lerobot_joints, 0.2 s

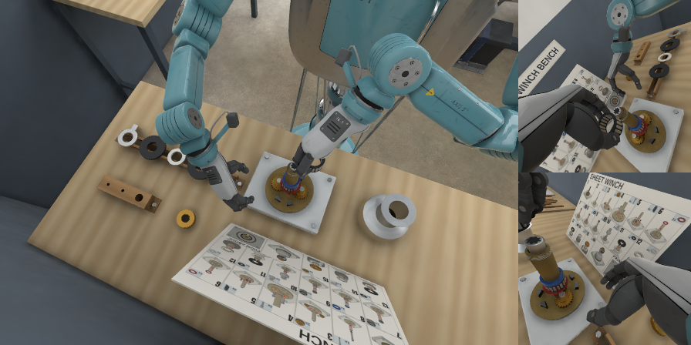R joints 37 30 -35 84 66 -72 7, 479 -147 123, -37 32 -87, 86 47 -20, 55, tips 15 12 125, 22 82 126, 5 82 126. L joints 53 15 -63 117 28 -95 49, 406 -20 235, 0 0 -100, -89 46 0, 37, tips 15 -20 124, 22 -72 125, 4 -72 125. Torso joints 437. Base. Camera 643 -20 725, -32 -17 -93, -39 92 -4
{"right_j1.pos": 37.0, "right_j2.pos": 29.9, "right_j3.pos": -35.0, "right_j4.pos": 83.5, "right_j5.pos": 65.6, "right_j6.pos": -71.8, "right_j7.pos": 7.0, "right_grip.pos": 57, "right_thumb_x.pos": 14.8, "right_thumb_y.pos": 11.7, "right_thumb_z.pos": 124.7, "right_index_x.pos": 21.6, "right_index_y.pos": 81.7, "right_index_z.pos": 125.8, "right_middle_x.pos": 4.5, "right_middle_y.pos": 81.9, "right_middle_z.pos": 125.7, "left_j1.pos": 52.6, "left_j2.pos": 14.8, "left_j3.pos": -63.1, "left_j4.pos": 117.0, "left_j5.pos": 28.0, "left_j6.pos": -94.6, "left_j7.pos": 48.9, "left_grip.pos": 38, "left_thumb_x.pos": 15.3, "left_thumb_y.pos": -20.2, "left_thumb_z.pos": 124.1, "left_index_x.pos": 21.7, "left_index_y.pos": -71.8, "left_index_z.pos": 125.2, "left_middle_x.pos": 3.9, "left_middle_y.pos": -72.2, "left_middle_z.pos": 124.8, "t1.pos": 437.0, "forward.pos": 0.0, "left.pos": 0.0, "turn_left.pos": 0.0}

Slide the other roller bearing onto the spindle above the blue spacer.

{"right_j1.pos": 37.0, "right_j2.pos": 29.9, "right_j3.pos": -34.9, "right_j4.pos": 83.6, "right_j5.pos": 65.6, "right_j6.pos": -71.7, "right_j7.pos": 7.1, "right_grip.pos": 57, "right_thumb_x.pos": 14.8, "right_thumb_y.pos": 11.2, "right_thumb_z.pos": 124.7, "right_index_x.pos": 21.6, "right_index_y.pos": 81.6, "right_index_z.pos": 125.8, "right_middle_x.pos": 4.5, "right_middle_y.pos": 82.0, "right_middle_z.pos": 125.6, "left_j1.pos": 53.7, "left_j2.pos": 8.2, "left_j3.pos": -64.4, "left_j4.pos": 109.8, "left_j5.pos": 23.5, "left_j6.pos": -96.6, "left_j7.pos": 53.2, "left_grip.pos": 23, "left_thumb_x.pos": 16.2, "left_thumb_y.pos": -35.8, "left_thumb_z.pos": 121.0, "left_index_x.pos": 21.0, "left_index_y.pos": -61.9, "left_index_z.pos": 123.1, "left_middle_x.pos": 4.2, "left_middle_y.pos": -67.3, "left_middle_z.pos": 123.7, "t1.pos": 437.0, "forward.pos": -0.1, "left.pos": -0.1, "turn_left.pos": 0.0}
